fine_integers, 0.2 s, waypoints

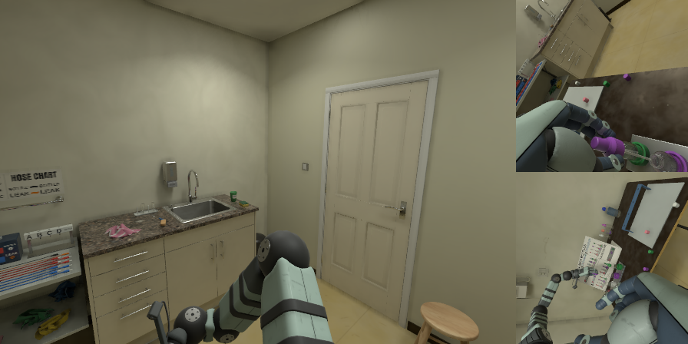R 331 -226 497, -47 82 31, 53 55 -64, 22, tips 12 15 105, 13 63 106, 5 36 62, -8 34 55. L 367 449 198, -1 2 -100, -50 87 2, 15, tips 13 -24 104, 20 -52 105, 6 -51 105, -8 -37 46. Base. Head -70 10. Camera 85 -87 891, 34 -93 -17, -94 -34 0
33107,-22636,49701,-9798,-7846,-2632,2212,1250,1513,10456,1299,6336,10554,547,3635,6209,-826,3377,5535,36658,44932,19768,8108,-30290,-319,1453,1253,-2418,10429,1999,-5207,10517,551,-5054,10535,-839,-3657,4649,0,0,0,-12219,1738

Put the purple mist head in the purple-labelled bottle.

33173,-22714,49659,-9777,-7835,-2635,2201,1266,1487,10454,1302,6329,10557,547,3708,6136,-826,3402,5517,36718,44955,18311,8132,-30306,-297,23,1460,-3762,9977,1853,-4328,10235,536,-4682,10365,-837,-3617,4648,-4,-10,0,-12195,1749
